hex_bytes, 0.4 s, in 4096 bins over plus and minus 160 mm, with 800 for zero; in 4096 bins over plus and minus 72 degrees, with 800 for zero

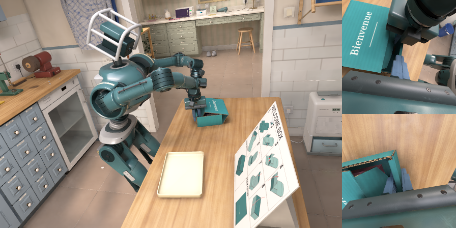R 39 704 1176, 0 100 0, -100 0 1, 14. L 48 633 1264, -15 75 -64, -98 -19 1, 0. Base. Camera 1607, -7 49 87, 99 15 0

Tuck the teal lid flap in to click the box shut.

800800800800800800DEC8E55276B67EE7FF800FFF800800800
